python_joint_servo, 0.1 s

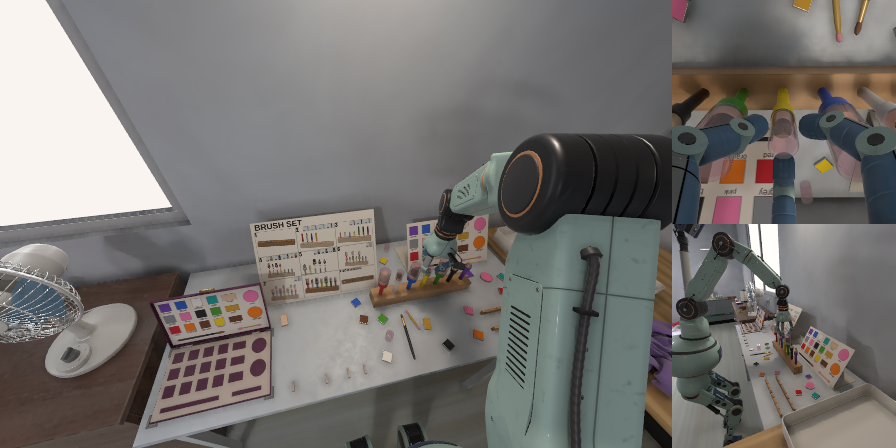R joints 24 26 101 5 45 -86, 438 -198 138, -1 0 -100, 51 86 0, 28, tips 0 -22 146, 19 11 146, -19 11 146. Torso joints 255. Base. Camera 56 193 730, 73 -15 -67, -20 -98 0
arm.servo_j([0.412, 0.450, 1.769, 0.083, 0.791, -1.508])
arm.gripper.move(0.028)
arm.move_thumb(0.000, -0.022, 0.146)
arm.move_index(0.019, 0.011, 0.146)
arm.move_middle(-0.019, 0.011, 0.146)
torso.move(0.255)
base.move(0.000, 0.000, 0.000)

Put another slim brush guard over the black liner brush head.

arm.servo_j([0.413, 0.400, 1.767, 0.079, 0.843, -1.502])
arm.gripper.move(0.033)
arm.move_thumb(0.000, -0.025, 0.146)
arm.move_index(0.021, 0.012, 0.146)
arm.move_middle(-0.022, 0.012, 0.147)
